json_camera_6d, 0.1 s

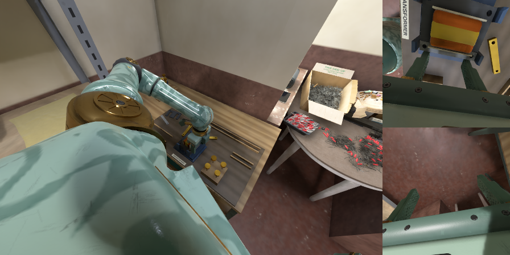R 375 366 291, 1 67 74, -51 -63 58, 110. L 33 94 656, -2 66 75, 64 -57 52, 60. Base. Head 60 48. Camera 1438, 0 -67 -74
{"right": {"position": [0.375, 0.366, 0.291], "rotation": [-0.862, 0.378, -0.339, -0.508, -0.635, 0.582], "gripper": 0.110}, "left": {"position": [0.033, 0.094, 0.656], "rotation": [-0.768, -0.495, 0.407, 0.640, -0.568, 0.517], "gripper": 0.060}, "base": [0.000, 0.000, 0.000], "head": [1.039, 0.835]}

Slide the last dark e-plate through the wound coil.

{"right": {"position": [0.376, 0.366, 0.291], "rotation": [-0.862, 0.378, -0.339, -0.508, -0.635, 0.582], "gripper": 0.110}, "left": {"position": [0.033, 0.092, 0.653], "rotation": [-0.768, -0.495, 0.407, 0.640, -0.568, 0.517], "gripper": 0.060}, "base": [0.000, 0.000, 0.000], "head": [1.038, 0.835]}
